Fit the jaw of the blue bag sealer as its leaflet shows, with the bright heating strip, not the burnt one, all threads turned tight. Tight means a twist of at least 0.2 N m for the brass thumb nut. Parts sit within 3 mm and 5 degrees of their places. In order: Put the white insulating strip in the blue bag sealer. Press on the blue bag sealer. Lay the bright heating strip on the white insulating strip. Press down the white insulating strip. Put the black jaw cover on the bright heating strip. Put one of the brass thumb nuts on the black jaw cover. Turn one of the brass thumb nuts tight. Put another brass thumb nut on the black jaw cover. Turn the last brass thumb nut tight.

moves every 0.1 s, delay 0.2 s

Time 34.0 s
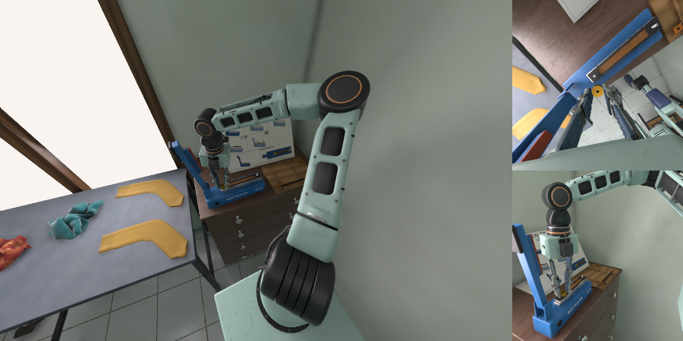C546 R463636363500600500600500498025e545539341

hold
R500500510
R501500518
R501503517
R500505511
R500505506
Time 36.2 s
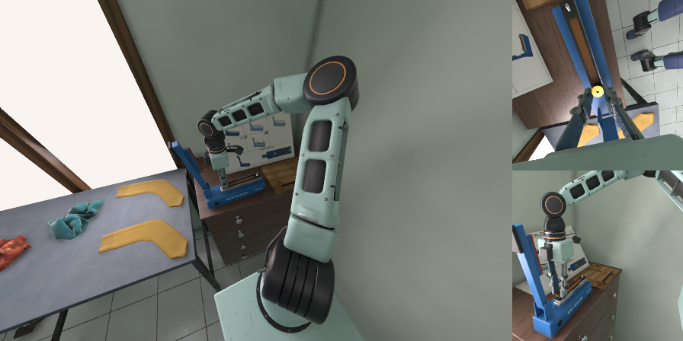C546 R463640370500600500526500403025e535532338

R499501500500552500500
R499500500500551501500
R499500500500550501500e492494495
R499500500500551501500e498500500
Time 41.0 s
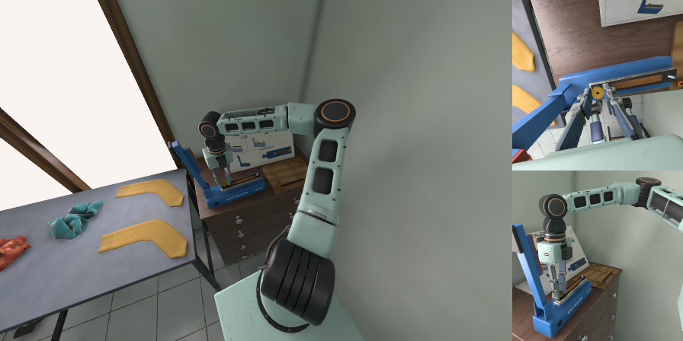C546 R463642370500600500588500547026e548557349

R500500500500542500500
R500500500499550501500
R500500500499552501500
R499500500500553501500
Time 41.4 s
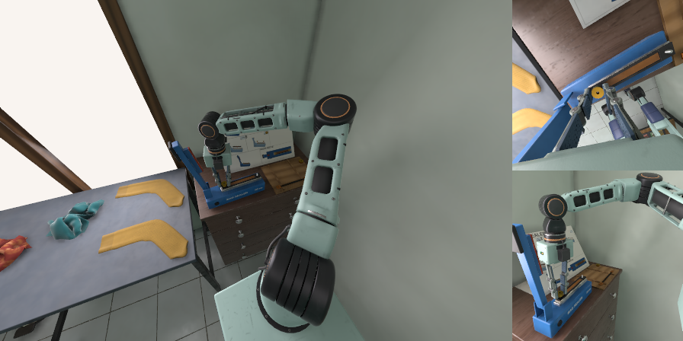C546 R463642370500600500600500506026e547554348

R499500500500553500500
R499500500500553500500
R499500500500553501500
R498500500500552501500
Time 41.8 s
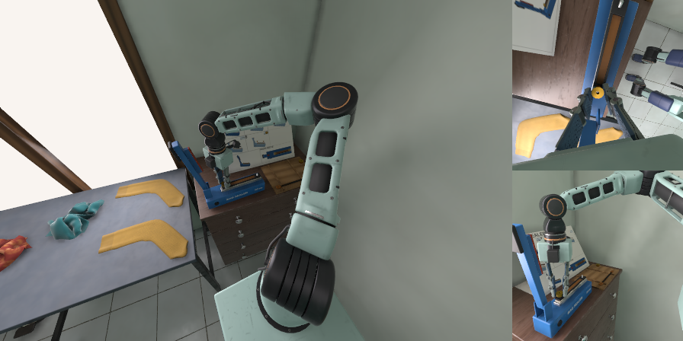C546 R464642370500600500573499432026e544546346

R498500500500552500500
R498500500500552500500
R498500501500553501500
R498500501500552501500
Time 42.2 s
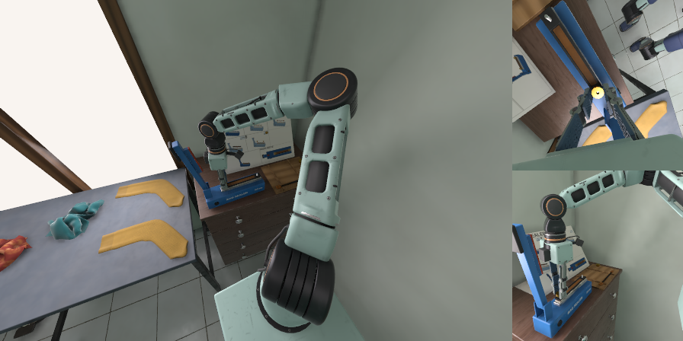C546 R464642370500600500502500400026e539538342

R498500501500553500500
R498500501500552500500
R498500501501553501500
R498500501501552501500
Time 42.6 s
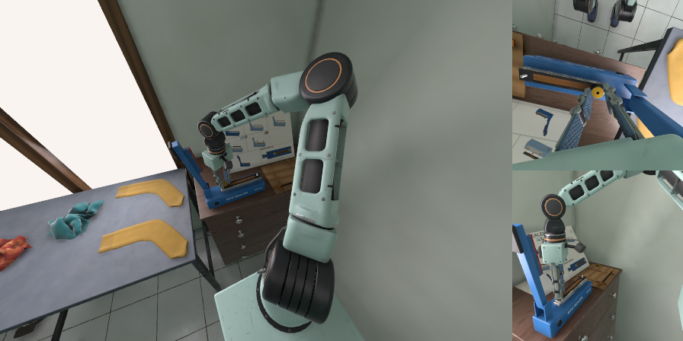C546 R464642370501600499429500429026e534531338

R498500502500552501500
R498500502500553501500e492493495
R498500502501549500500e497497498
R499500502501531500500
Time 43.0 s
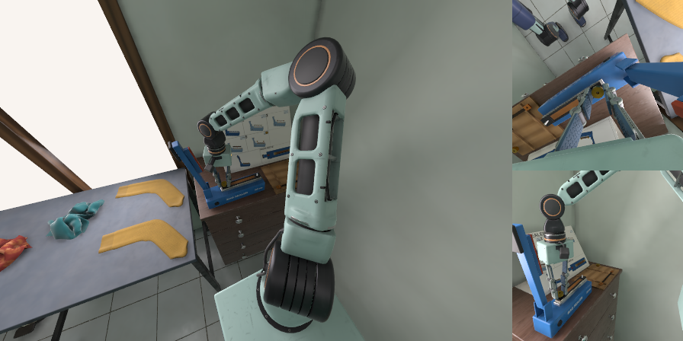C546 R464642370500600499400500501026e528525333

hold
hold
hold
R499499502501500501510
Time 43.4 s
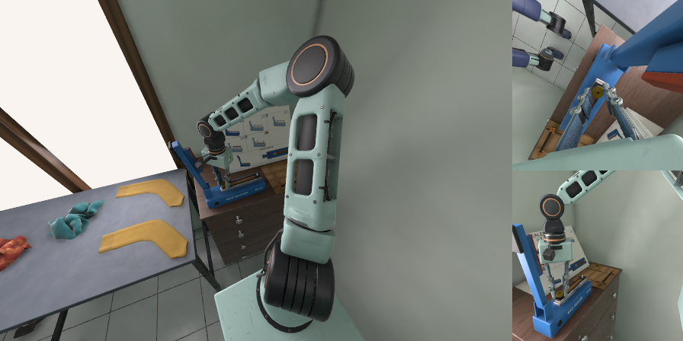C546 R463642370501600500407501538026e527524333

R499499502501500501508
hold
hold
R500501499500488499500
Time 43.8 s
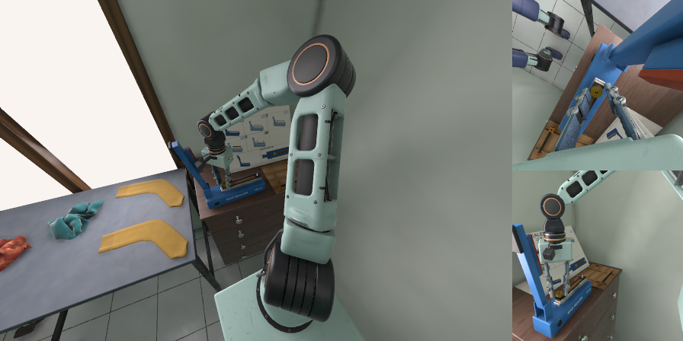C546 R463642370500600500407499538034e527524332

R500501500500466499500
R501501501500452500500
R501500500500447500500
R500500499500448499500
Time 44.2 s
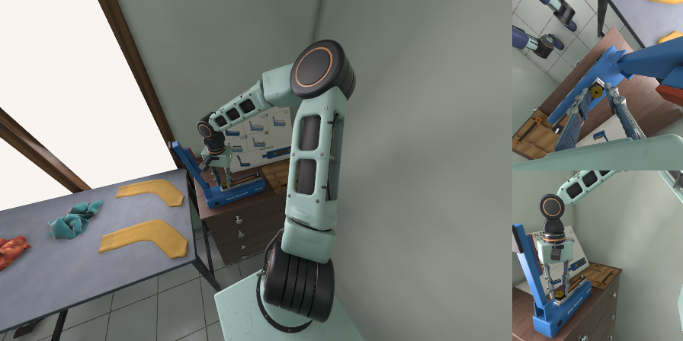C546 R463642370500600500400500505034e529526334

R500501500500448499500
R500501501500448500500
R500500500500447500500
R500500499500448499500
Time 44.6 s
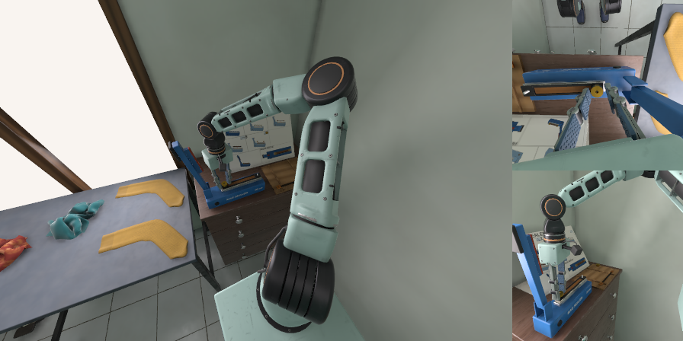C546 R463642370500600500427500432034e536533339

R500501500500447499500
R500501500500447500500
R500501500500447500500
R500501500501448500500
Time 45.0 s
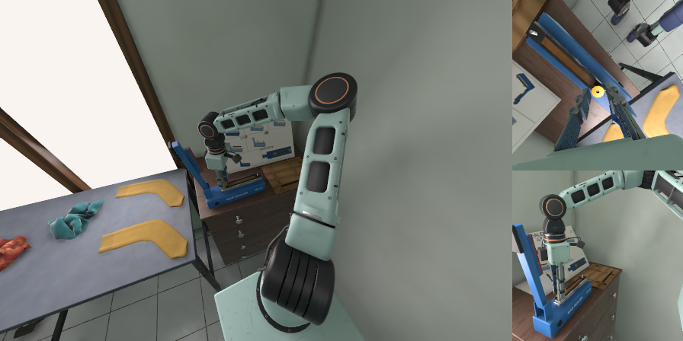C546 R463642370500600500498500400034e541541343

R500500500501448499500
R501500500500447499500
R500501500500447500500
R500501500500448500500e506519507
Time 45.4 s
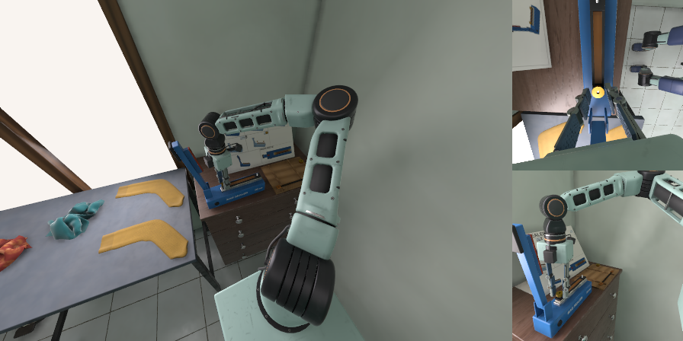C546 R463642370500600500570500429034e545548346

R500500499500448499500
R500501500501448499500e502509503
R500501500501447500500e500500500
R500500500500459500500
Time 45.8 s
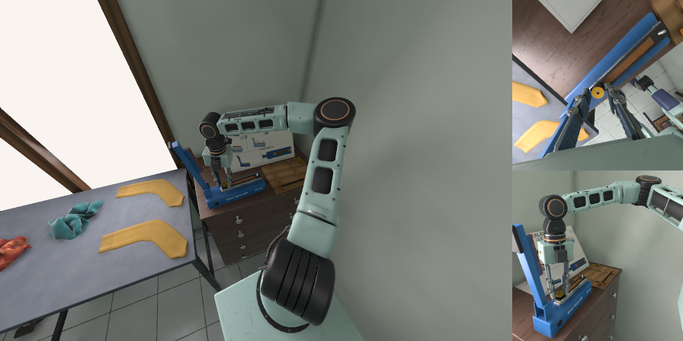C546 R463642370500600500600500501034e547556349

R500500500500481500500
hold
R500500500
R500500500500500500484
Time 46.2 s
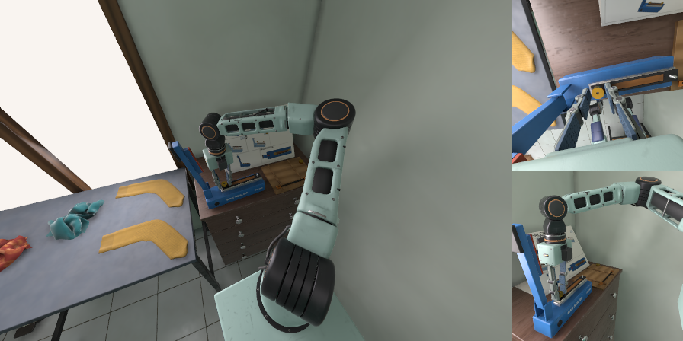C546 R463643370500600500588500547034e548557349

hold
hold
hold
hold
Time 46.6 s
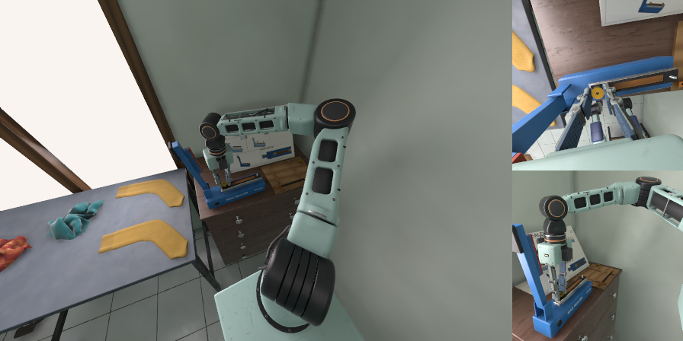C546 R463643370500600500588500547026e548557349

hold
R500500500500512500490
R500500500500534500500
R500500500500548500500
R500500500499552500500
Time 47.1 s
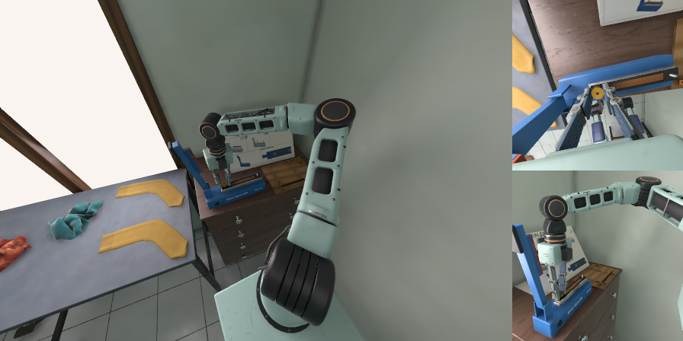C546 R463643370500600500592500540025e547556349

R499500500499553501500
R499500500500553501500
R499500500500553500500
R499500500500553500500
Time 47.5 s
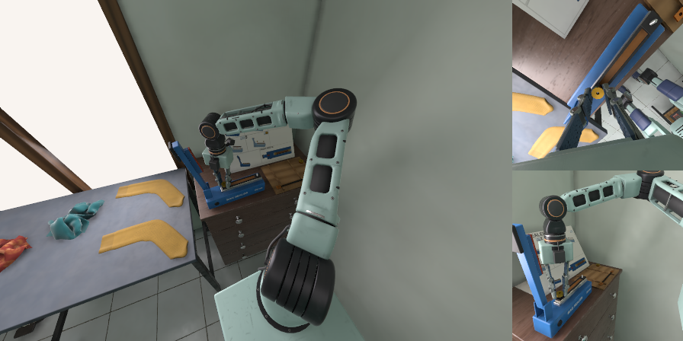C546 R464643370500600500594500466025e545549347

R499500500500553501500
R498499500500553501500
R498499500500552500500
R498499501500552500500
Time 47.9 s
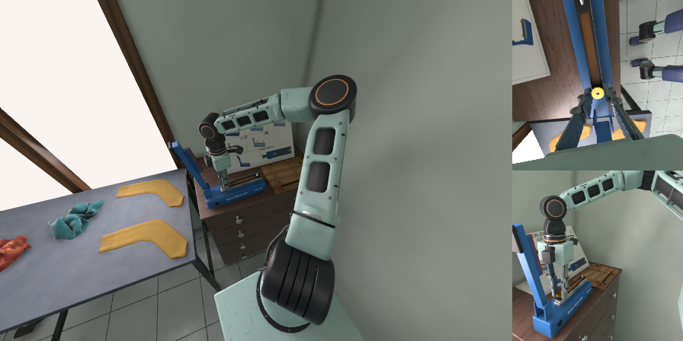C546 R464643370500600500541500409025e541541343

R498499501500553501500
R498499501501552501500
R498499501500552500500
R498499501500552500500
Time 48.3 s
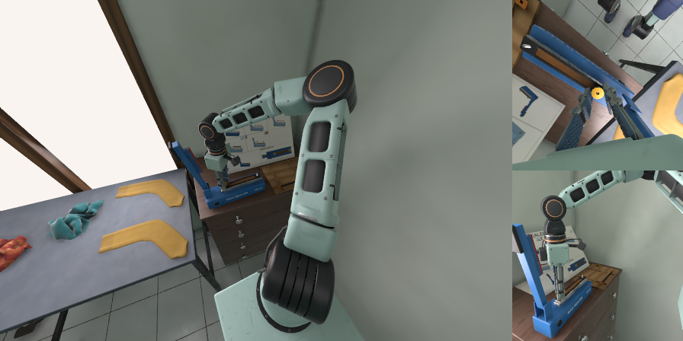C546 R464643370500600499462500407025e536534339

R498499501501553501500
R498499501501552501500
R498499502501553500500e490492493
R498499502500553500500e496497497
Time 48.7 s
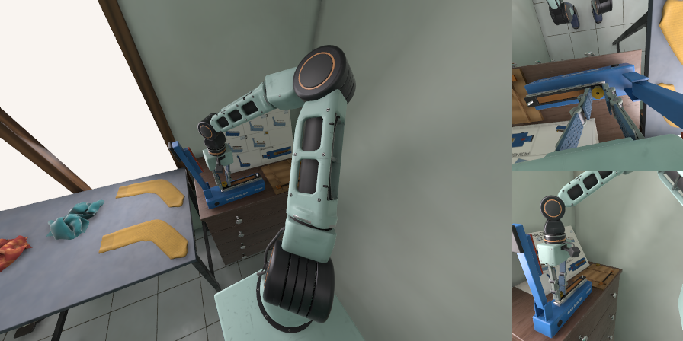C546 R464643370500600499408500462025e530527335

R499499502500540501500e501500500
R499499502501519501500
hold
hold
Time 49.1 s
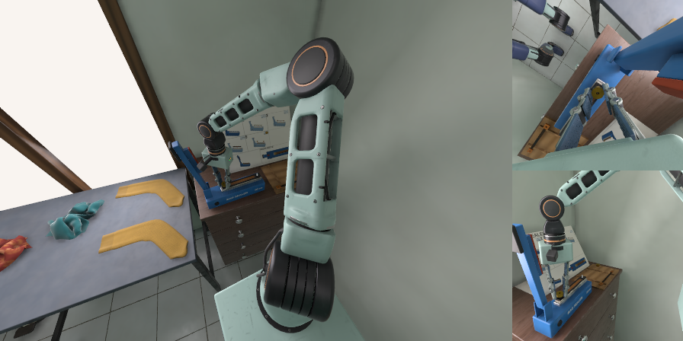C546 R464643370500600499406501533025e527525333

R499499502500500500510
R499499502500500500508
hold
hold
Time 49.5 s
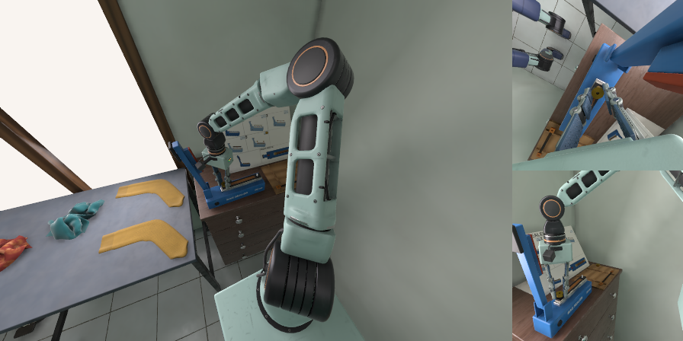C546 R463643370501600500408501538028e527525333

R500500499501496500500
R500500499501477500500
R501500500500457500500
R501501501500449500500
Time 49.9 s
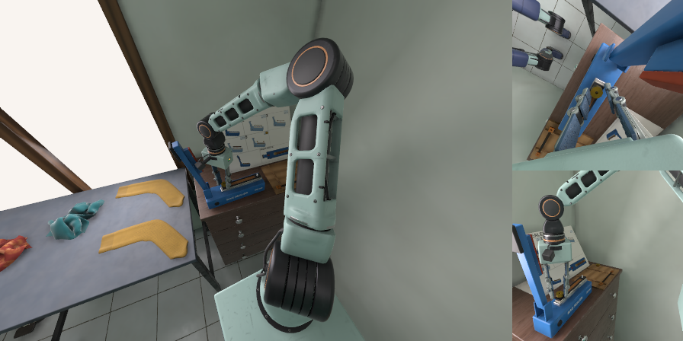C546 R463642370500600500407500536033e527525333

R500501501500448500500
R500500500500447500500
R500500500500447499500
R500500500500447499500
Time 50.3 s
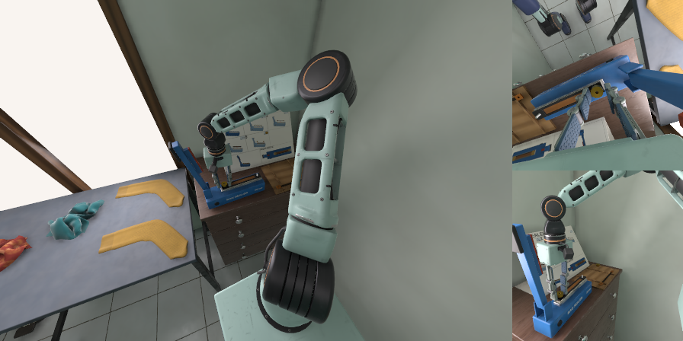C546 R463643370500600500406500467033e534531338

R499500500500448500500
R500500500500447500500
R501500499500447499500
R500500500501447499500
